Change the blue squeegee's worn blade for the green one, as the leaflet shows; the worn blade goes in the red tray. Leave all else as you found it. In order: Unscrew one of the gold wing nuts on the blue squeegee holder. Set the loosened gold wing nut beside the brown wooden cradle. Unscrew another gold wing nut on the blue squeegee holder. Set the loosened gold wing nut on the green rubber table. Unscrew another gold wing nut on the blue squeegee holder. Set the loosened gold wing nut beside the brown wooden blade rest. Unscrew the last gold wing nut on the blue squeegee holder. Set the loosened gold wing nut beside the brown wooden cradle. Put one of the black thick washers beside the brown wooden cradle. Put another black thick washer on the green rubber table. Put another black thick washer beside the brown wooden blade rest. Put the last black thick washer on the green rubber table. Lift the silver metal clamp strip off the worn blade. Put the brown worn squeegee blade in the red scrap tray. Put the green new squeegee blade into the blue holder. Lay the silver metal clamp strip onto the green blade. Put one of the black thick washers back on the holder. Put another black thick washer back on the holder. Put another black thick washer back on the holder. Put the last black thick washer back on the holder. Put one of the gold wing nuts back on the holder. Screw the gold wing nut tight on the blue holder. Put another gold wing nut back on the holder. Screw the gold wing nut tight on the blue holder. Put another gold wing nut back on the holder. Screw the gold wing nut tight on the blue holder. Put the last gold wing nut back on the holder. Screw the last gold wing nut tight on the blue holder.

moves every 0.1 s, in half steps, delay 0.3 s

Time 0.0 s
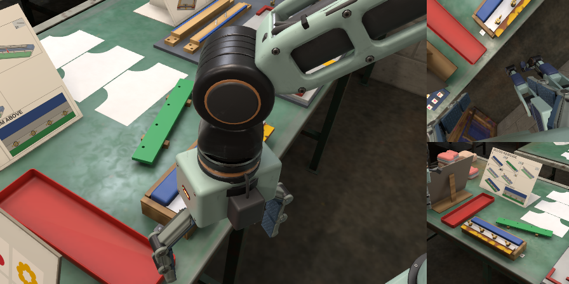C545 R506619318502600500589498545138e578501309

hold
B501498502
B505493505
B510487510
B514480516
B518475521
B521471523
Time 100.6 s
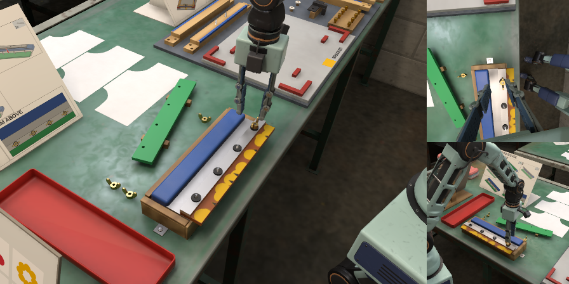C545 R529645425500600500591500459040e579514388

hold
hold
R500508500
R501516503
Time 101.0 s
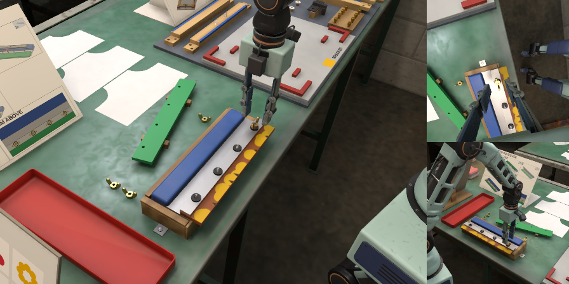C545 R531646423501600500584499446040e579513386

R502524501
R500528500
R500522500
R500512500
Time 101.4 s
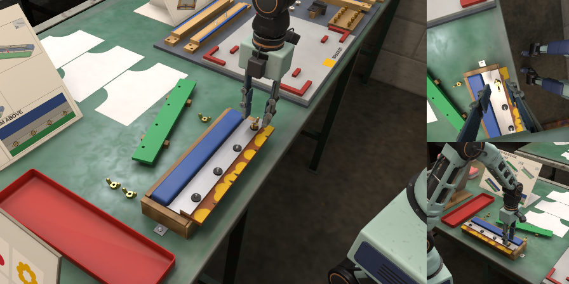C545 R531648424501600499585499447040e578514387

R500504500502500501500
hold
hold
R500500500500500500460
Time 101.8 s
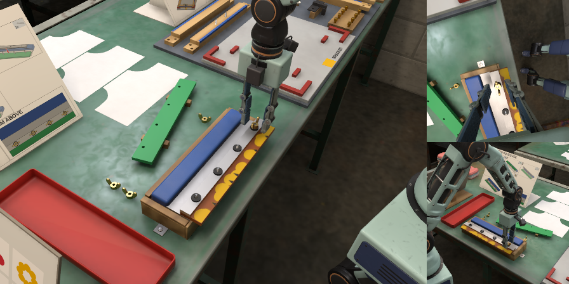C545 R531652424501600500585499447040e576516389

hold
hold
hold
hold
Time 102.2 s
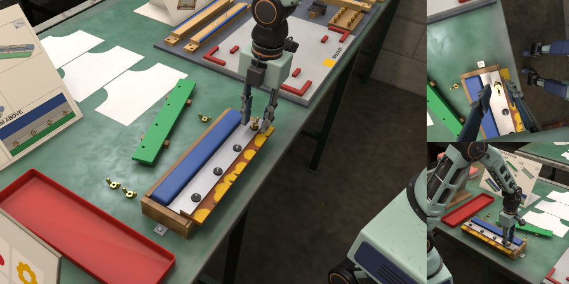C545 R531652423501600500585500447033e576515389

hold
hold
hold
R500498500499452502500e518502515
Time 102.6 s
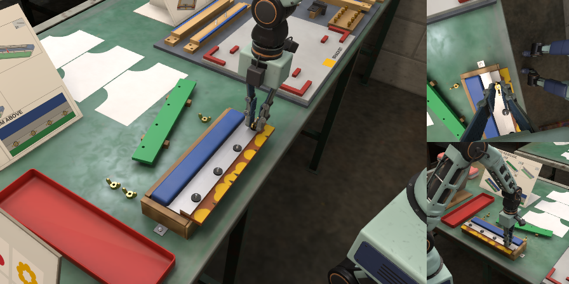C545 R531652423501600500585500447015e576516389

R500498500499406502500
R501498503499390502500
R500500500500390500500
R500498500500386500500e530512529
R500498500500388500500
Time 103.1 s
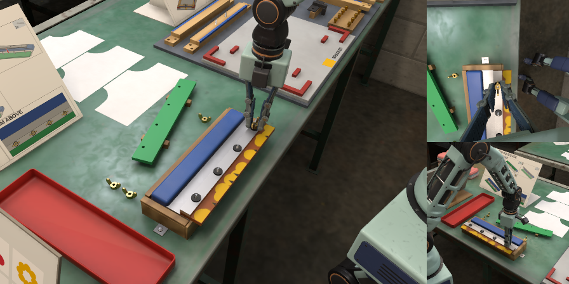C545 R531652424500600500598500480015e579516392

R500498500497390501500
R500498500497390501500
R500498500499390502500
R500498500499388502500e533520530
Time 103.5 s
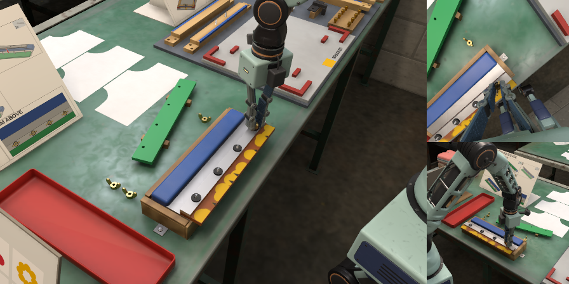C545 R531652423500600500580500560014e585518397

R502498501499390502500
R502498501499390502500
R502498501500388500500e534526535
R501498503500388500500
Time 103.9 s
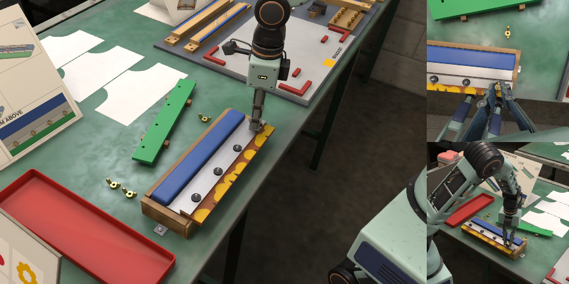C545 R531652423500600500508500600014e591522404

R501498503497388501500
R501498503497388501500
R501498503499388502500
R501498503501390503500e528534526
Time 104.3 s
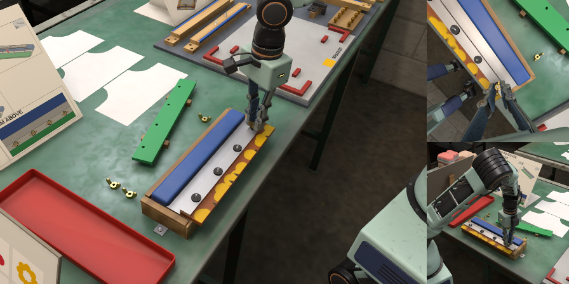C545 R531652423501600500431500573014e598527411

R501498503499388502500
R501498503499390502500
R499498502499388502500e525538525
R499498502499396502530
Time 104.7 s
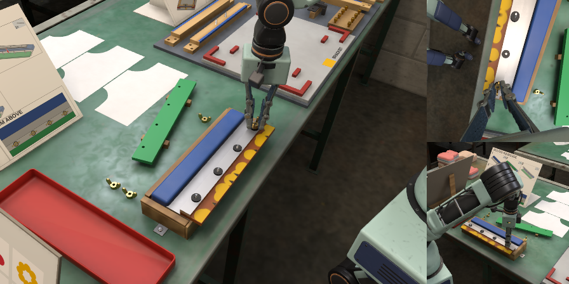C545 R531652423500600500400500495014e604534417

R499498502499438502500
R502500501500494500500
R501502498500552500500
R499500497500596500500e484472481
